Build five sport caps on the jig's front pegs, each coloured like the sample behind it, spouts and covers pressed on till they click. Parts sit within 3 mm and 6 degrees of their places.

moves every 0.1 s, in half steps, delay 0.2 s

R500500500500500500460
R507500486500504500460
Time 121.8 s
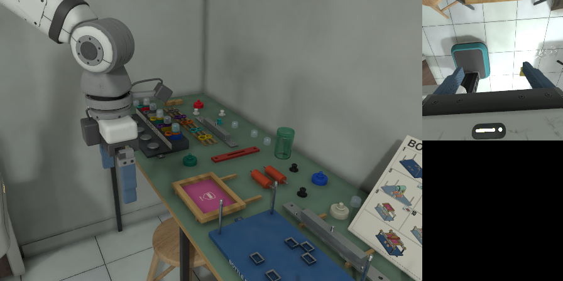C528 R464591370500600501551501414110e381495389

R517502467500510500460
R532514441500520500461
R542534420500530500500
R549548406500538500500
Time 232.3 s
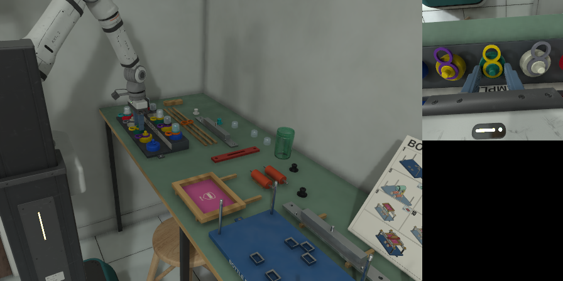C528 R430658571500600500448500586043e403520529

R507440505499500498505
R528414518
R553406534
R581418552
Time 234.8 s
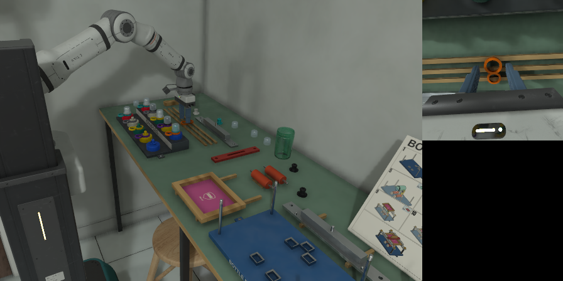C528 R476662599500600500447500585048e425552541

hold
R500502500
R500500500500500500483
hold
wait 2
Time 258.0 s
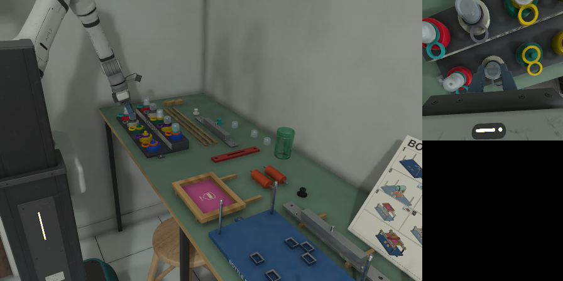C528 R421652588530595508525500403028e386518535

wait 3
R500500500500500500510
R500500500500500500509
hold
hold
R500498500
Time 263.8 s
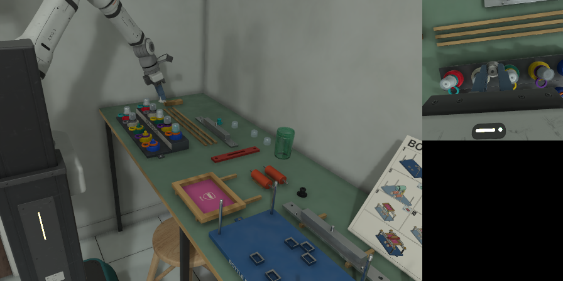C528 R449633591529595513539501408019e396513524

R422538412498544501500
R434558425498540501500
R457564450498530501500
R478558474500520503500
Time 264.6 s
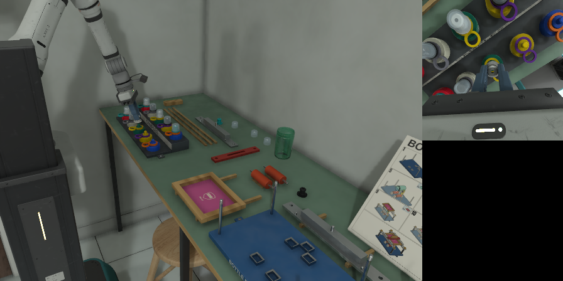C528 R430647570531595500500500400019e390512525

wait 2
R503508503
R505518506
R504524505
R501522502
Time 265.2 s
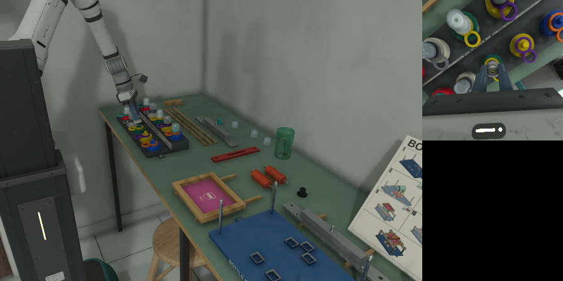C528 R431648570531595500500501400019e391513527

R500520500
R500518500
R500522500
R499524498
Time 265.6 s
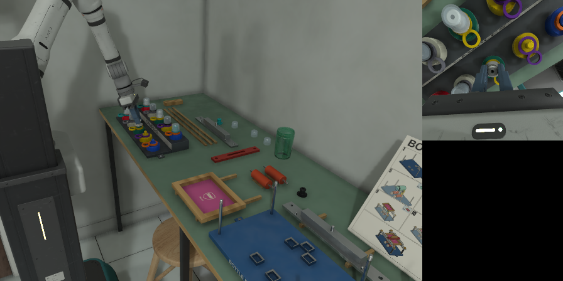C528 R431652571531595500500501400019e393516529

R499526498
hold
hold
hold
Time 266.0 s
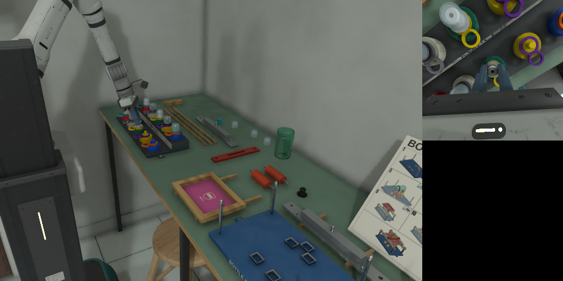C528 R431653571532595501500501400019e393516530

R500526500
R500528500
R500528500
hold
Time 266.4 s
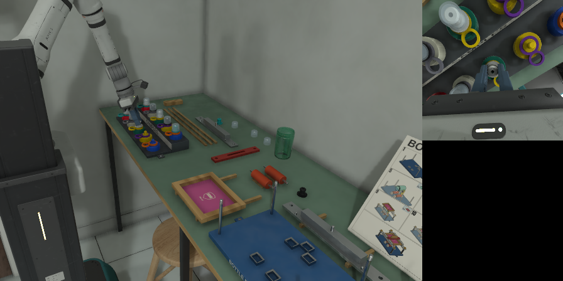C528 R431653571532595501500501400018e393516530

hold
R500514500
R500504500497500503513
R500502500
R500500500
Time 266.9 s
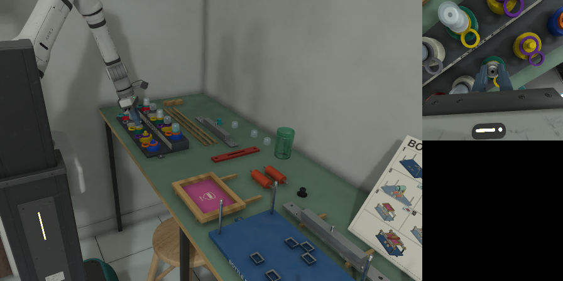C528 R431654571532595501500501400018e393516530

hold
R500494500
R500474500
R507446502502496499507
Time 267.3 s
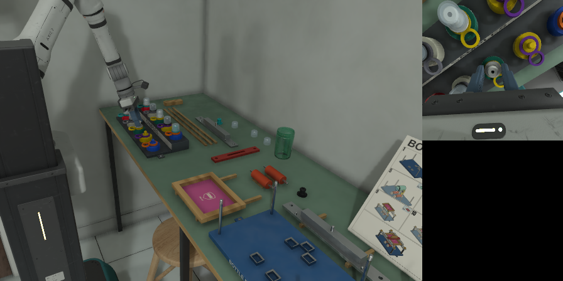C528 R431654571531595500500500400031e393516530

R529420512502490499500
R555412521500484500500
R582422535500480500500
R600442543500476500500
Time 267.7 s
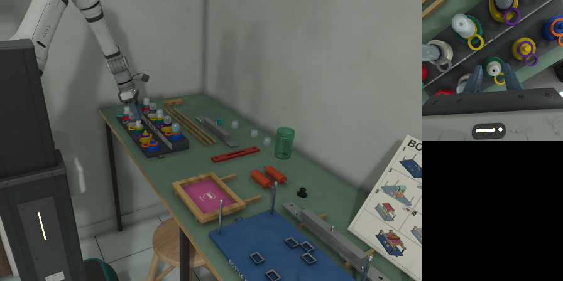C528 R435642572531595502504500400038e391510521

R613462549499474498500
R617478550499474498500
R619492550500472497500
R619500550502472499500
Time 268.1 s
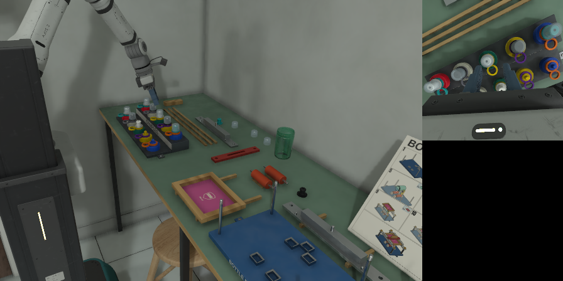C528 R455631580530595506521500402038e399512521

R619510550500470500500
R617518550499470498500
R614528550500472497500
R613536549500474497500
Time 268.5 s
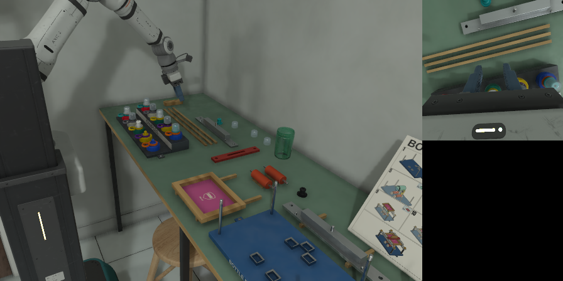C528 R479631590527595512540500408038e413524526

R610548548502474499500
R603558546502474499500
R589572542500478500500
R572578535499482498500
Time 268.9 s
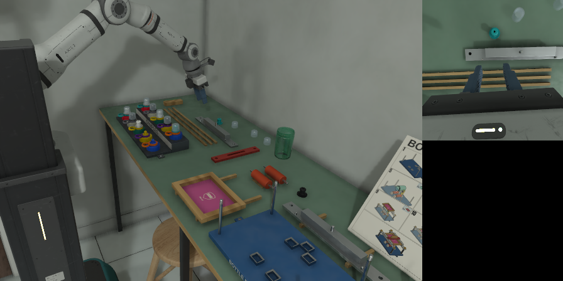C528 R502639600525595518556501417038e428545532

R548576525500486497500
R526560515502490499500
R509534508
hold
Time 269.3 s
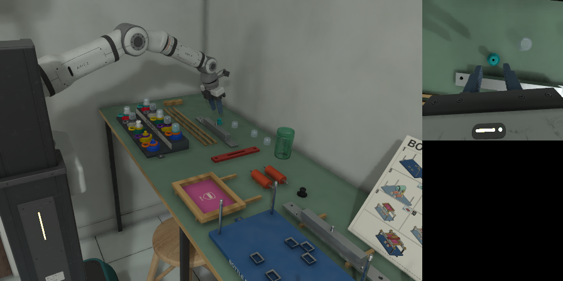C528 R515653606523595520566500425038e436566536

hold
hold
R503512503
R504524505
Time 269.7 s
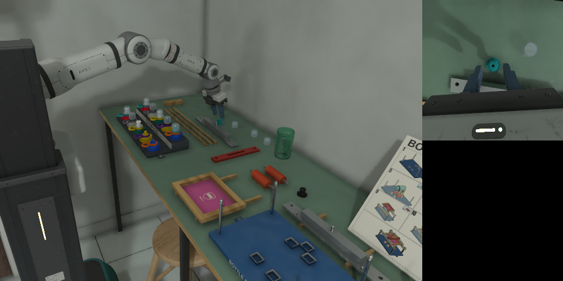C528 R515656606522595521567501426038e437568536

R504534505
R504530505500500500471
R503520503
R501510502
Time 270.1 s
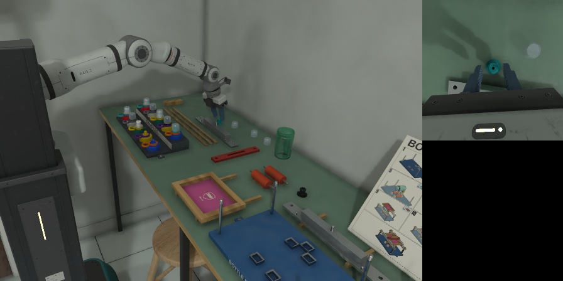C528 R516661607522595521567501425038e437573537

hold
hold
hold
hold
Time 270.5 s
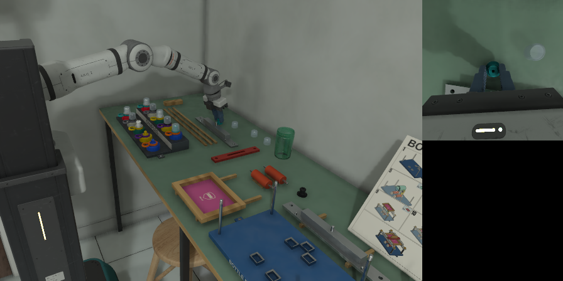C528 R516663607522595521567501425019e438575537

hold
hold
R495472497
R488440489
R475404474
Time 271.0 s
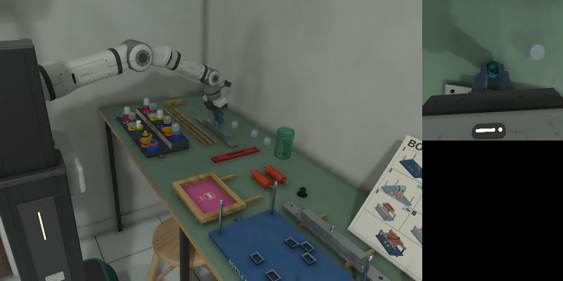C528 R516662607522595521567501425019e437573537

R459394456
R445398439
R434414425
R423432413
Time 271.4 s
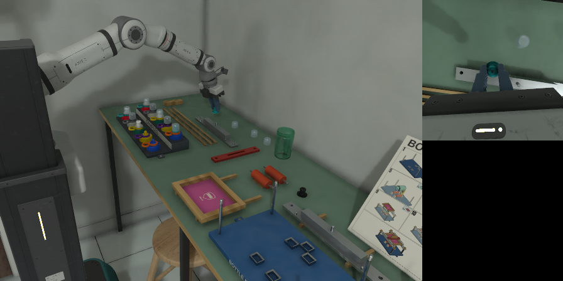C528 R509642600523595521567501425019e431548531

R417446406498502501500
R413462401498518501500
R411474399498538501500
R410486401498556501500
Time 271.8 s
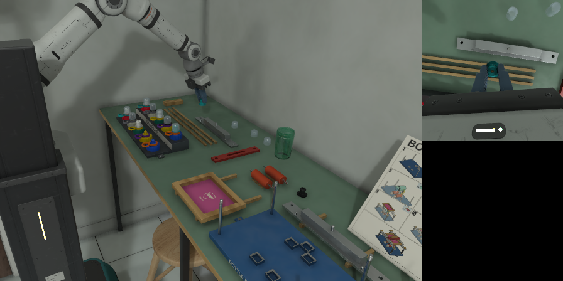C528 R493630581524595520563501423019e419523519

R410496401498564501500
R415506404500570500500
R418512407501572502500
R418522407500576503500
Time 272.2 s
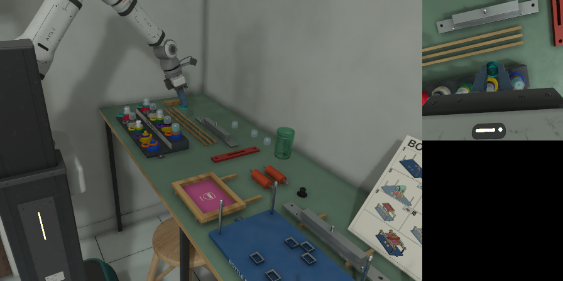C528 R475629562530595508526500403019e406510510

R417534403500576503500
R419550406498574501500
R426562416498566501500
R448566442498550501500
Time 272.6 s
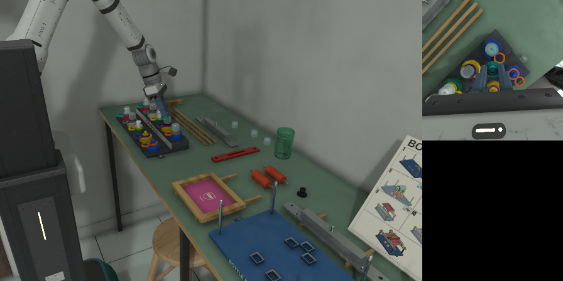C528 R458635543530595493474501403019e400505507

R470560468498534501500
R488536486
R497512497500506500500
R500500500
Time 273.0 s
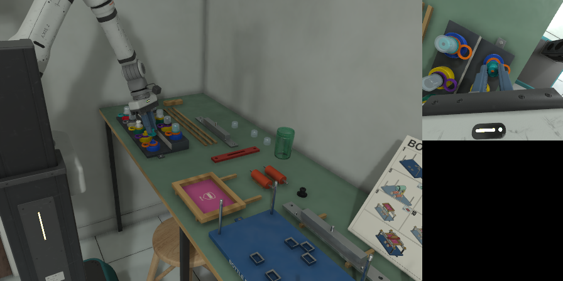C528 R451647534527595484450500413019e403509511

hold
R501502502
R504508499
R507516499
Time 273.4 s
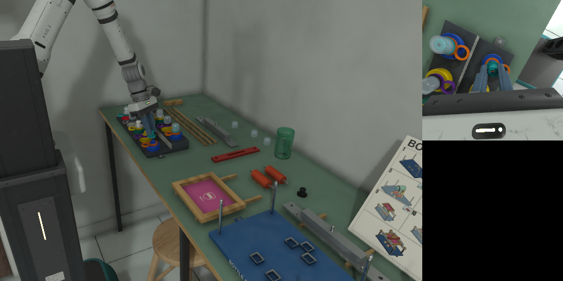C528 R451647534527595484449500414019e403509512

R507522499
R503522500
R500520500
R499518498
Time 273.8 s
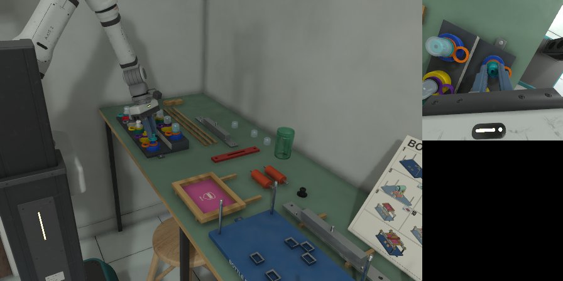C528 R452651534527595484449500414019e406511514

R499522498501500502500
R500526500
R500526500
hold
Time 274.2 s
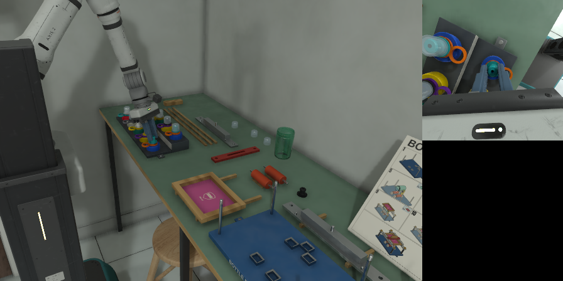C528 R452653534528595485450501414019e408513515

hold
R499512498
R499504498500500503512
R499502498
hold
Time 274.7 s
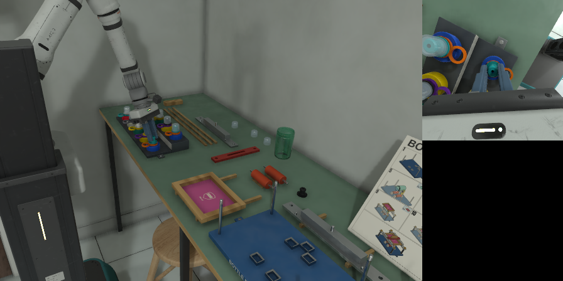C528 R452653534527595485450501414019e407513515

R500498500
R501494502
R504470502499496498500
R513442502500492497513
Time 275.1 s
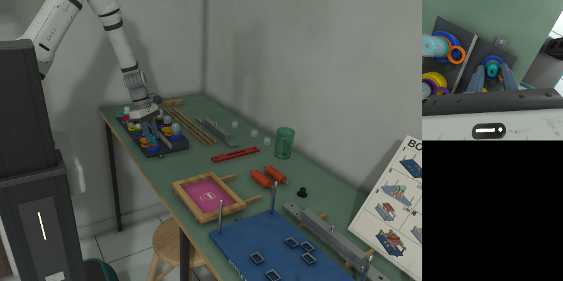C528 R452654534526595485450500414031e408513515

R543422508499484496500
R581420512498474494500
R611434519496466493500
R625448520497464490500
